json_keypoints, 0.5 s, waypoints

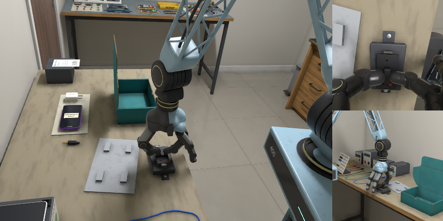R 471 -137 38, 0 0 -100, -98 -22 0, 7, tips 0 -17 158, 30 94 176, 0 13 161, -30 95 176. Base. Camera 504 498 624, -4 -83 -55, -100 -1 9
{"arm": {"points": [470.5, -137.1, 158.4, 483.8, -133.6, 38.5, 457.7, -139.5, 38.4], "thumb": [0.0, -17.1, 157.9], "index": [30.3, 94.4, 176.4], "middle": [0.0, 13.0, 160.6], "ring": [-30.3, 94.8, 176.0]}, "base": [0.0, 0.0, 0.000]}

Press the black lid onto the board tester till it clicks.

{"arm": {"points": [470.6, -137.3, 168.8, 486.6, -133.2, 48.8, 455.1, -140.3, 48.7], "thumb": [0.0, -20.8, 158.0], "index": [30.3, 95.4, 176.4], "middle": [0.0, 16.1, 160.8], "ring": [-30.3, 94.9, 175.9]}, "base": [-0.2, 0.0, 0.000]}
